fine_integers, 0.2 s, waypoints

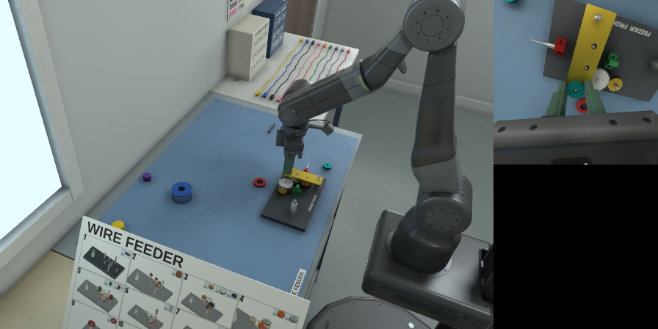R 455 -68 923, 0 1 -100, -36 93 0, 25. Base. Camera 253 843 1688, 26 -72 -64, -92 -39 7
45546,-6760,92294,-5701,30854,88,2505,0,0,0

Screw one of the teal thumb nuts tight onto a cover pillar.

45543,-6714,92250,-6625,30668,85,4005,3,-8,-4
